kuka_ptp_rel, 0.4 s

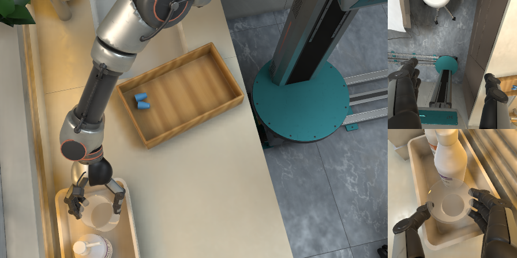R joints -32 119 -36 71 -140 -26 3, 437 -825 86, 63 -15 -76, -26 -96 -3, 70, tips 0 -47 145, 23 40 146, 0 41 147, -23 35 146. L joints 118 3 -95 72 -62 95 -20, 479 -74 371, 0 0 -100, 0 -100 0, 126, tips 0 76 145, 23 -74 147, 0 -74 147, -23 -74 147. Torso joints 748. Camera 630 -631 1105, -31 7 -95, 22 98 0

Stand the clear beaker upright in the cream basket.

R: PTP_REL {A1 -0.06, A2 -0.01, A3 0.04, A4 -0.05, A5 -0.02, A6 -0.02, A7 0.03}
R: GRIP(79.9)
R: SET_thumb({thumb_x 0.0, thumb_y -21.6, thumb_z 1.0})
R: SET_index({index_x 0.0, index_y 16.2, index_z 1.0})
R: SET_middle({middle_x 0.0, middle_y 16.3, middle_z 1.1})
R: SET_ring({ring_x 0.0, ring_y 9.6, ring_z 0.1})
L: PTP_REL {A1 0.00, A2 -0.03, A3 -0.01, A4 -0.05, A5 0.00, A6 0.01, A7 -0.02}
